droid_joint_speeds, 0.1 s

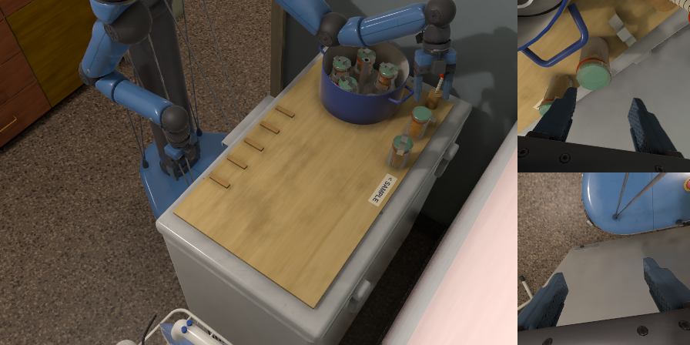R joints 0 -44 139 0 -95 0, 174 -215 718, 0 0 -100, 0 100 0, 94. L joints 5 54 74 17 -111 -51, 730 217 1014, 29 -24 -93, 80 60 9, 65. Torso joints 571. Base. Camera 921 -814 2000, -35 46 -82, 80 59 -1

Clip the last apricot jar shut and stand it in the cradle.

[0.01, -0.01, 0.01, 0.00, 0.01, -0.01, 0.00, 0.14, 0.07, -0.13, 0.09, -0.01, -1.18, 0.31, 0.000, 0.000, 0.000, 0.00]
